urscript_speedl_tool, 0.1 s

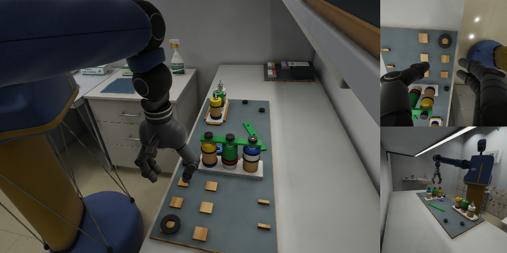R -88 425 411, 0 100 1, -97 0 26, 63, tips 0 -44 177, 15 42 178, -15 42 178. Camera 600, -5 56 83, 100 8 0

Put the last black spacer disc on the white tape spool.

speedl(in_tool([0.126, 0.006, 0.173, 0.00, 0.00, 0.00]), a=5)
rq_move(147)
set_thumb([0.000, 0.000, 0.000])
set_index([0.000, 0.000, 0.000])
set_middle([0.000, 0.000, 0.000])
